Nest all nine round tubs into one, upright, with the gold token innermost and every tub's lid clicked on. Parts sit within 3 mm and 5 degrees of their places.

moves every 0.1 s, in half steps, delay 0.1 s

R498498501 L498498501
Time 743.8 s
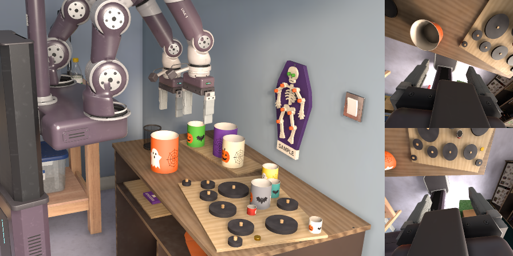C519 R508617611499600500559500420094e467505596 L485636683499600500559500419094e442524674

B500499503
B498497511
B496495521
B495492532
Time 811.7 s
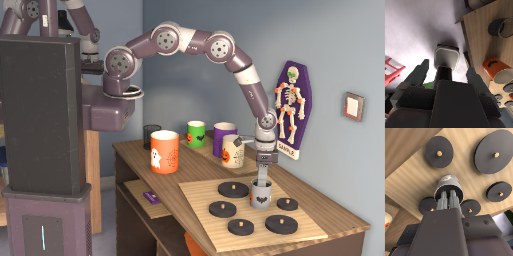C519 R564681633500600500492500400012e523566636 L403636735500600499600500491094e381525697

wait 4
R498496499
R498484499
R500472500
R507466502
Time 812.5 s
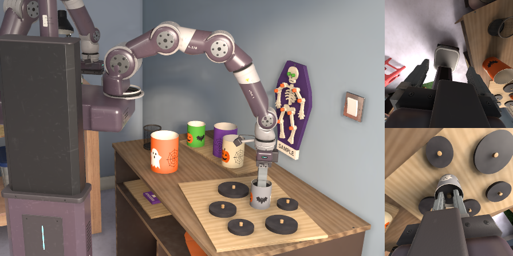C519 R564680633500600500492500400023e523565636 L403636735500600499600500491094e381525697

R518466505501498498500
R544478508500496494500
R569494510499496490500
R582516502499498488500
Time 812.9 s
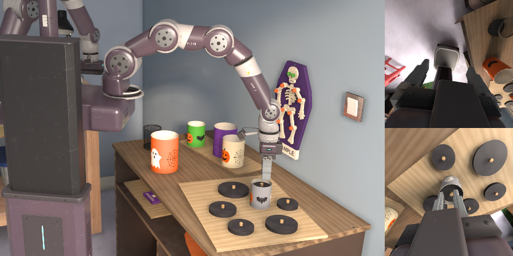C519 R569674634502600500493500400023e523563637 L403636735500600499600500491094e381525697

R583530493501500487500
R567548487501502489500
R544558488499502490500
R520552490
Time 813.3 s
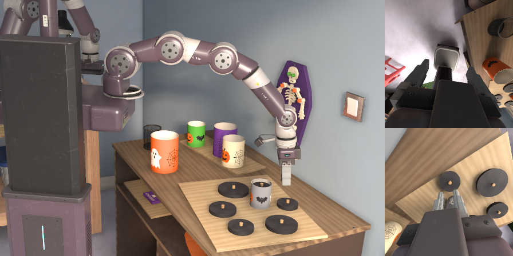C519 R586680634509600500494500400023e527578637 L403636735500600499600500491094e381525697

R507534496
R501516498
R499504498
R498500499
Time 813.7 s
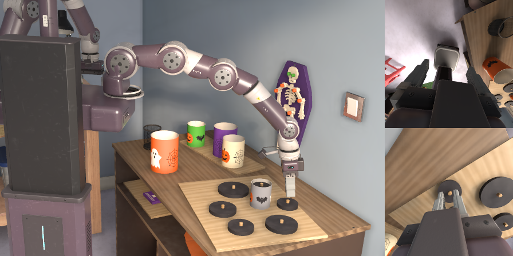C519 R589688633512599499493500400023e527588637 L403636735500600499600500491094e381525697

hold
hold
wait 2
R498512499
R498524499
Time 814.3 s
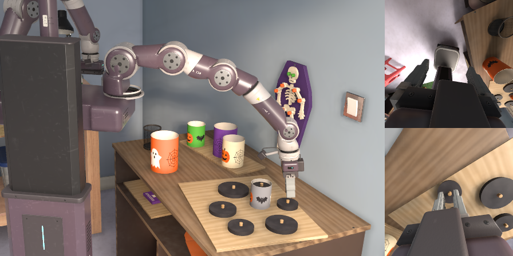C519 R589688633512599499493500400023e527588637 L403636735500600499600500491094e381525697

R496528499
R498522499
R498512499
hold
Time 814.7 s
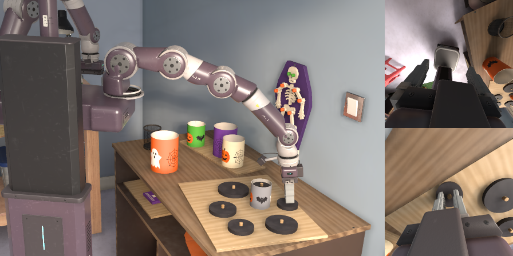C519 R589694633512599499493500400023e526595637 L403636735500600499600500491094e381525697

R498498501
hold
R498498499500500500477
hold
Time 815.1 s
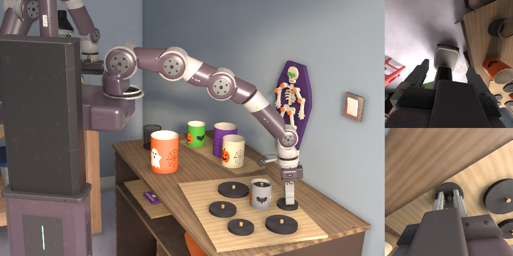C519 R589695633512599499493500400023e526596637 L403636735500600499600500491094e381525697

hold
hold
R498494501
R498482501
R498466499
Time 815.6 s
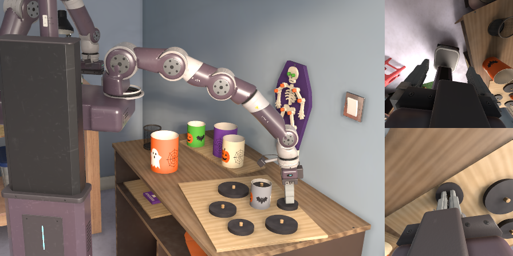C519 R589695633512599499493500400009e526596637 L403636735500600499600500491094e381525697

R496440499
R492418500
R484406500499500498500
R475408499
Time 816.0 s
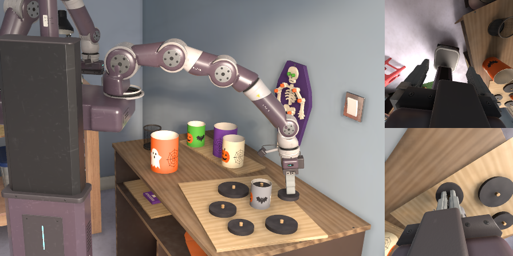C519 R588684633513599499493500400009e527582637 L403636735500600499600500491094e381525697

R462434498501502496500
R450464499500502494500
R434484500499502490500
R425494498499500488500
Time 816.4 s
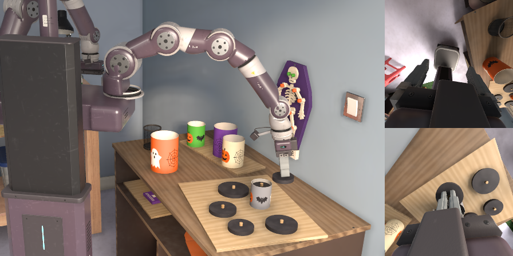C519 R581670633517599499492500400009e523563637 L403636735500600499600500491094e381525697

R433498498499500490500
R454498498500500494500
R477500500
hold
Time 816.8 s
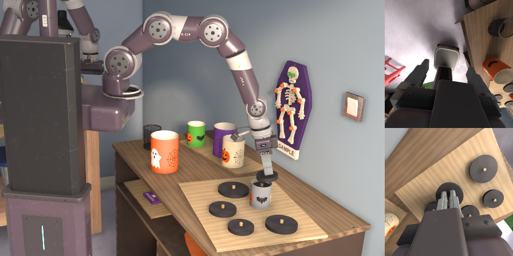C519 R568669633525597498492500400009e518554636 L403636735500600499600500491094e381525697

hold
hold
R498496499
hold
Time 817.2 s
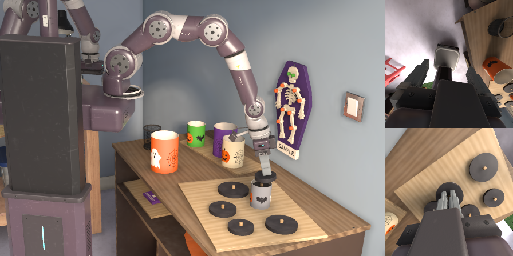C519 R568670633524597498492500400009e518554636 L403636735500600499600500491094e381525697

hold
hold
R482506501
R467516501
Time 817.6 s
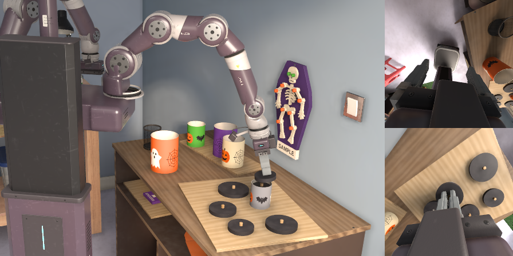C519 R567670633524597498492500400009e518554636 L403636735500600499600500491094e381525697

R473518501
R489516499
R504510499
R510504497
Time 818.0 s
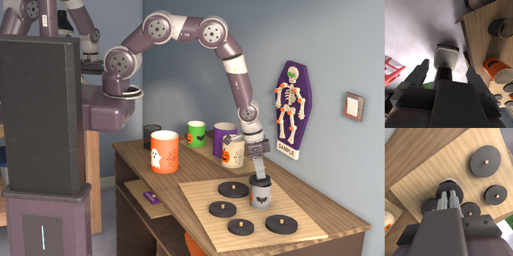C519 R563674633524597498492500400009e518555636 L403636735500600499600500491094e381525697

R512498499
R510498499
R508504498
R506510498501502502500
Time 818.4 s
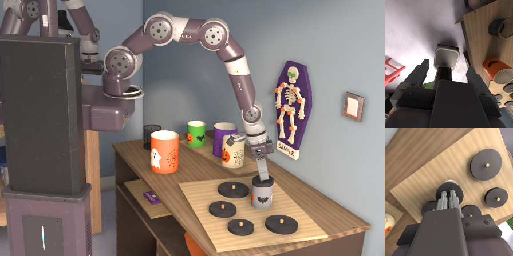C519 R566674633524597498492500400009e519557636 L403636735500600499600500491094e381525697

R506510498501502512500
R504506499502500522500
R501502498501498518500
R498498499
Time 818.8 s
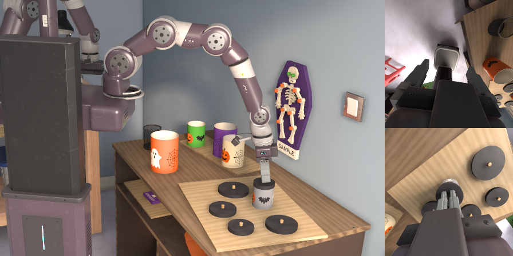C519 R568676633514599499492500400009e521561636 L403636735500600499600500491094e381525697

hold
hold
hold
hold
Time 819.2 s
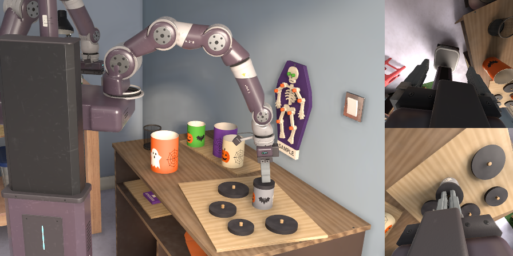C519 R567676633513599499492500400009e521561636 L403636735500600499600500491094e381525697

R499510498
R498522499
R498524499
R496530501
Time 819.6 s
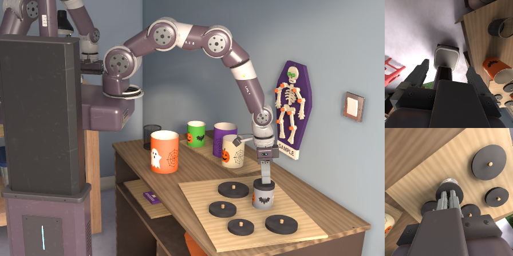C519 R567677633513599499492500400009e522563636 L402636735500600499600500491094e381525697

R498532501
hold
R496518499
R496502501
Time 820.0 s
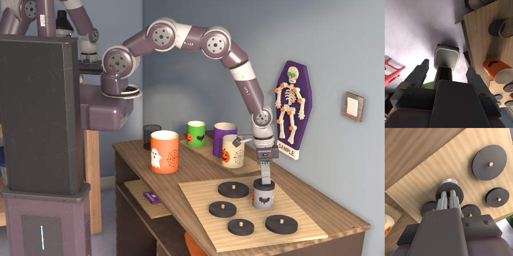C519 R568678633513599499492500400009e522564636 L402636735500600499600500491094e382525697

R490480507
R480460518501496502500
R461448538500490500500
R440452560500486500500
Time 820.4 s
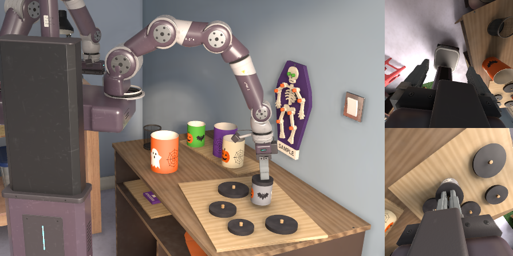C519 R565673635512599499494500400009e520559637 L404636735499600499600501491094e382525697

R432464575501482502500
R433472581501478502500
R434478585501474502500
R435480587502472501500
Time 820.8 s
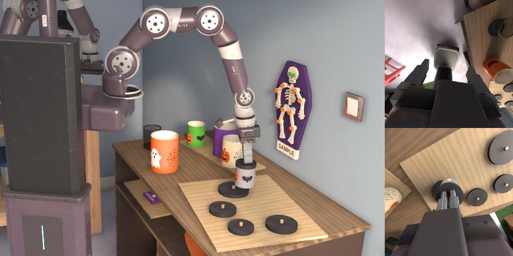C519 R552666651513599500508499400009e514547647 L403636735500600499600500491094e381525697

R435482589502472499500
R438482590500470500500
R441482593501468502500
R446482596502466501500
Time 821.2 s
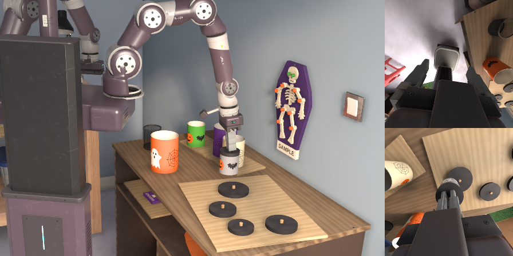C519 R539663670512599503529499404009e507541659 L403636735500600499600500491094e381525697

R448482598502466499500
R448482598500466500500
R453482600501466502500
R456482604502466501500
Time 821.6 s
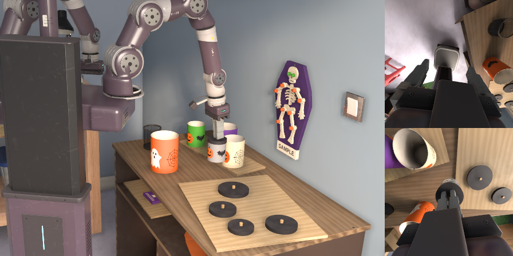C519 R528659690511599505551499414009e500538671 L403636735500600499600500491094e381525697

R458482603502468499500
R462482602502470499500
R465482605502472499500
R468482607502472501500
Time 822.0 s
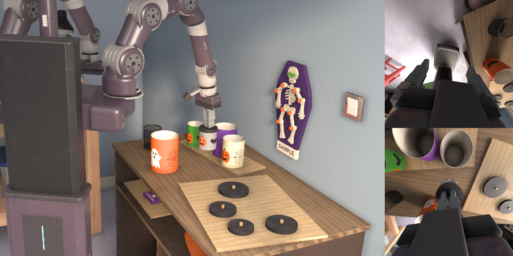C519 R520656712509599508569499428009e492537683 L403636735500600499600500491094e381525697

R472480608502474501500
R476482606502476499500
R478482606502480499500
R480482607502482499500
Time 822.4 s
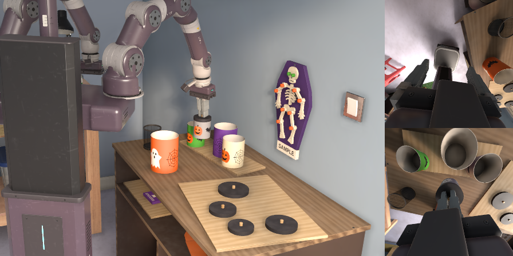C519 R515653734507599509581500441009e486540693 L403636735500600499600500491094e381525696

R485482608502482499500
R488484607502484499500
R490488605502488499500
R493490593502490499500
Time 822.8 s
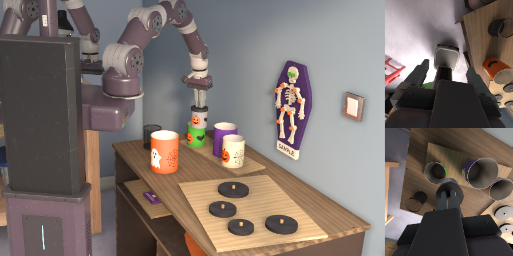C519 R512650757506599510587500451009e483548702 L403636735500600499600500491094e381524696

R495496570502492499500
R498500544
R498500521502498499500
hold
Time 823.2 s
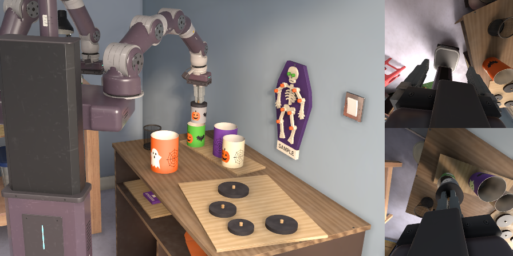C519 R512650770505599510589500455009e482558709 L403636735500600499600500491094e381524696

hold
hold
hold
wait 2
R492506500500498500500
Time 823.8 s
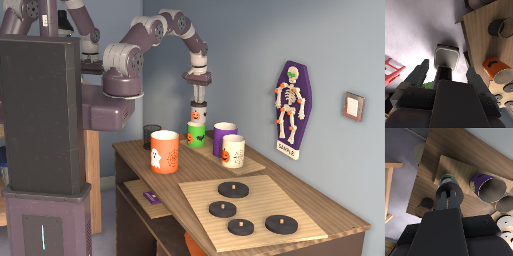C519 R512650770506599511590500456009e482559710 L403636735500600499600500491094e381524696

R485516504
R487532504500498500500
R494546500
R498558499
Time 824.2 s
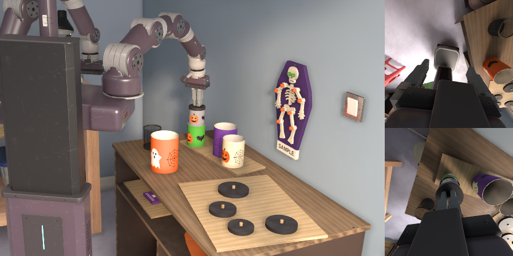C519 R510656771505599510590500457009e481562711 L403636735500600499600500491094e381524696

R499562498502500499500
R499558496
R497548497
R497536497
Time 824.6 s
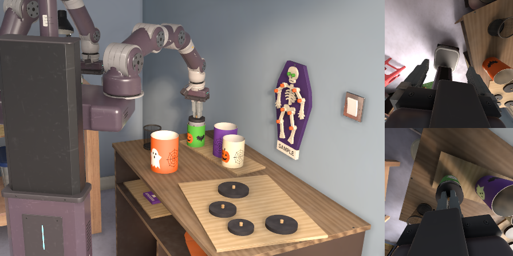C519 R510669771505599511590500457009e482572713 L403636735500600499600500491094e381524696

R498528499
R498524499
R498520499
hold
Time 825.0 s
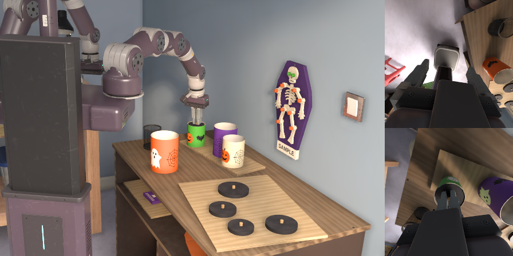C519 R510676771505599511590500457009e483578713 L403636735500600499600500491094e381524696

R497500497
hold
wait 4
R499496496
hold
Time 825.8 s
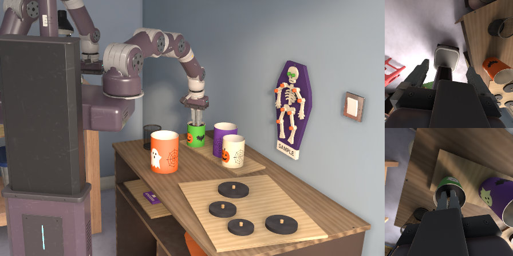C519 R510677771505599511590500457009e482580713 L403636735500600499600500491094e381524696

hold
hold
R497498497500500500515
hold
R498496499
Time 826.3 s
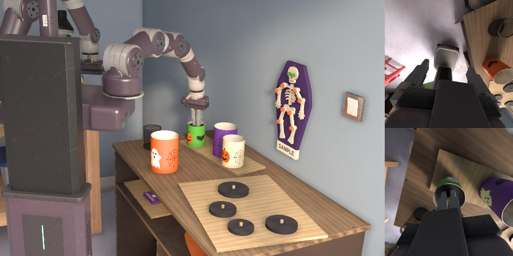C519 R510677771505599511590500457013e483579713 L403636735500600499600500491094e381524696

R498496499
hold
hold
R498490499
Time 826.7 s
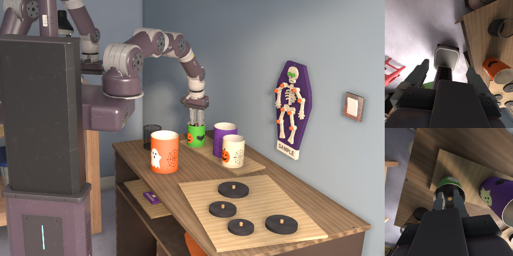C519 R510677771505599511590500457024e483580713 L403636735500600499600500491094e381524696

R498476499
R501466487
R503462472500502500500
R508470446500508500500
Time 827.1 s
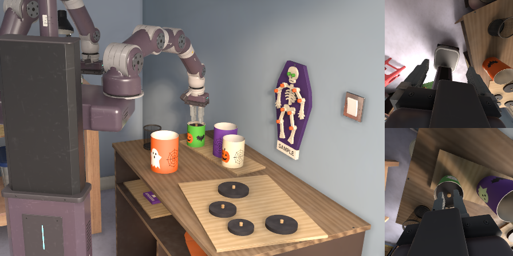C519 R510672770505599511590500457024e483575713 L403636735500600499600500491094e381524696

R514480417500512500500
R519492397500514500500
R521498390498516501500
R521504388498518501500
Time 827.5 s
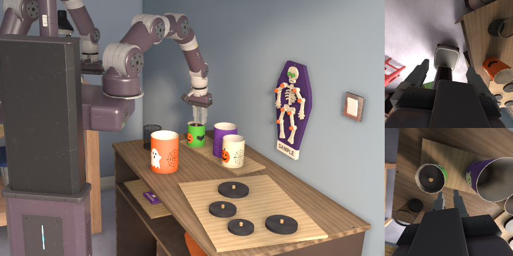C519 R514669752506599511586501449024e486562706 L403636735500600499600500491094e381524696

R521506388498520501500
R521508388498520501500
R521510388499522498500
R520510386499524498500
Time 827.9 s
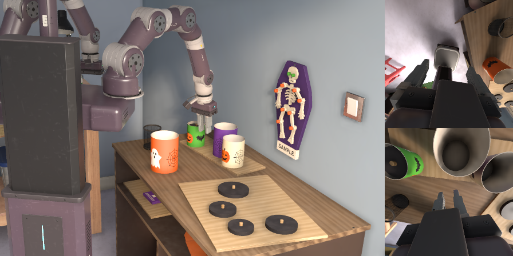C519 R518671729507599510578501437024e491554697 L403636735500600499600500491094e381525696

R520508386498526501500
R521508388498526501500
R523510388498528501500
R523510388500530500500e541496447 Le499500498
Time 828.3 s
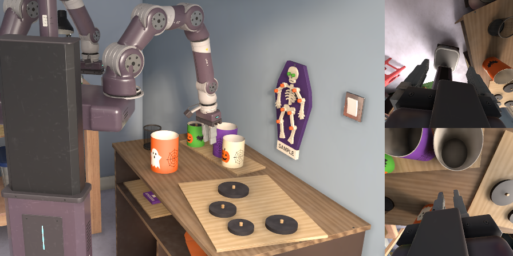C519 R523673706509599508565501424024e498551686 L403636735500600499600500491094e381525697

R523510388499532498500e549496447 Le499502498
R522510386500534500500e552498442 Le499502498
R522510384500534500500
R522510384500536500500
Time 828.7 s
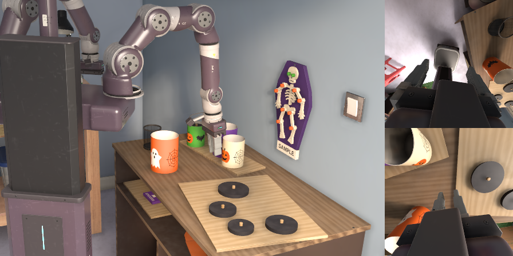C519 R528675683511599506545500411024e507550675 L403636735500600499600500491094e381525696

R523510383500536500500
R524510385500538500500
R522510386498538499500
R522508386498538499500
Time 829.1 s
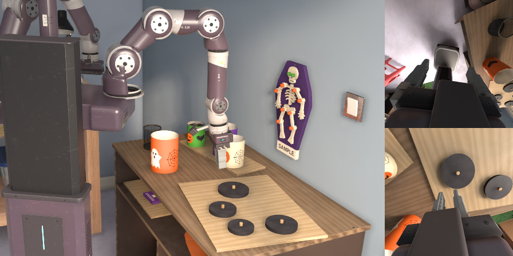C519 R532678660512599503520501402024e514551658 L403636735500600499600500491094e381525696

R522508386499538498500
R522510386500538500500
R524510385498536501500
R524510385498534501500
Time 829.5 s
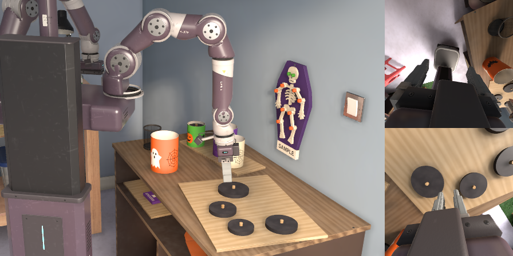C519 R537680636512599500493501400024e517554639 L403636735500600499600500491094e381525696

R524508385499532498500e483522424 Le502500501
R522510386499532498500
R520512384499530498500
R520516386500528500500
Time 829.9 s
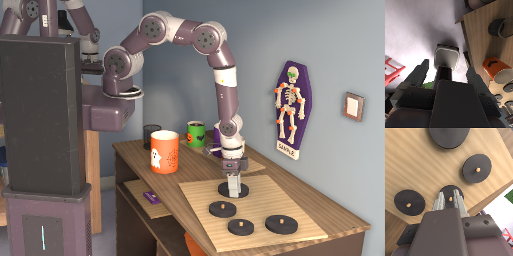C519 R542682614512599497470500405024e515558624 L403636735500600499600500491094e381525696

R520518393500524500500
R515520413498518499500
R510522441498512499500
R506516469498508499500
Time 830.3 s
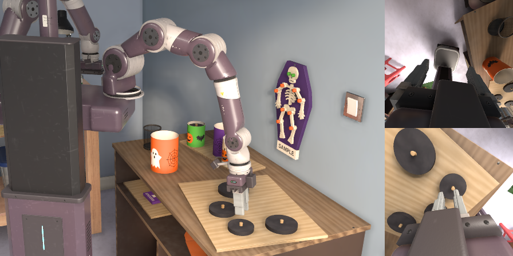C519 R545687594511599495456500410024e513565610 L403636734500600499600500491094e381525696

R501508489
hold
R498498499500500500500
hold
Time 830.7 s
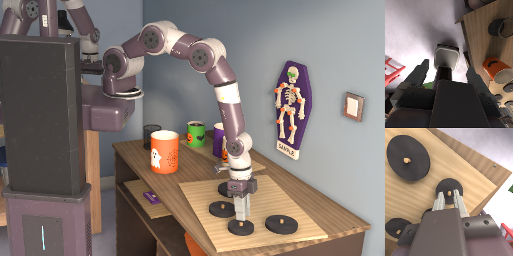C519 R546688592511599494453500411024e513568608 L403636735500600499600500491094e381525696

hold
R500498500
hold
hold
hold
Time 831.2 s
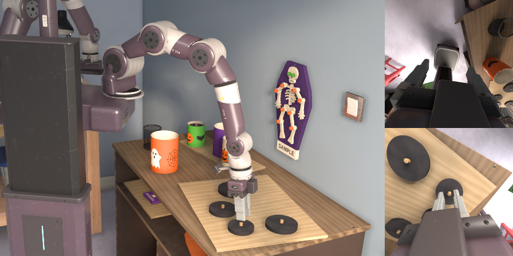C519 R546688592511599494453500411024e513568608 L403636735500600499600500491094e381525696

hold
R498498501
R499498502
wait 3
R498514501
R498526501
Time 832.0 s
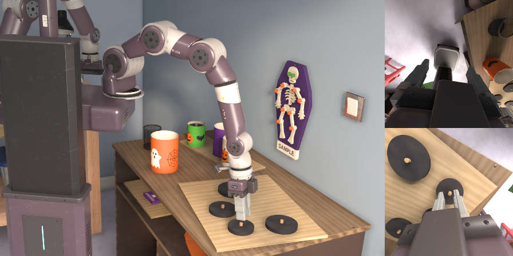C519 R546688592511599494453500411024e514568608 L403636735500600499600500491094e381525696

R498530501
R500524500
hold
hold
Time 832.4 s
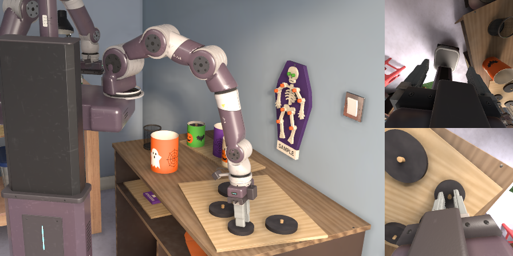C519 R546694592511599495453500411024e514574608 L403636735500600499600500491094e381525696

R498498501
hold
R498498501500500500476
R498498501
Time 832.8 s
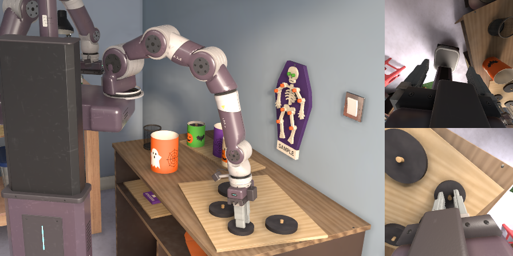C519 R546695592511599494453500411024e514574608 L403636735500600499600500491094e381525696

hold
hold
R498496501
R497484505500498500500
R493468512500496500500
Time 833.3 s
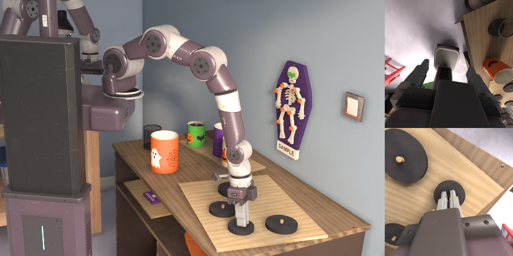C519 R546694592511599494454500411009e514574608 L403636735500600499600500491094e381525696

R484456540499492498500
R472454570499486498500
R465460591500480500500
R462470602500476500500
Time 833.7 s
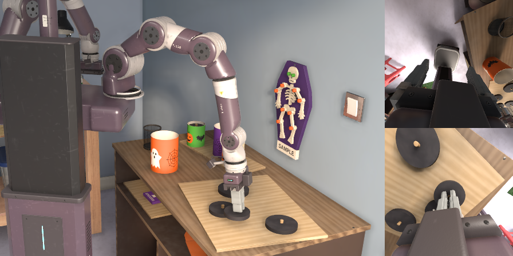C519 R542686602513599495461500408009e514564613 L403636735500600499600500491094e381525696

R464478608500474500500e508466566 Le501500498
R465482612500470500500e508472573
R465482614501468498500e503478578 Le502498499
R465484614501466498500
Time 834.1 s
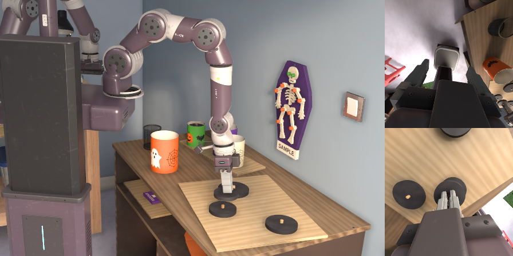C519 R535681625514599496480499402009e515556627 L403636735500600499600500491094e381525696

R467486613502464499500
R469486611502462499500
R471486610501460498500
R472486608501460498500
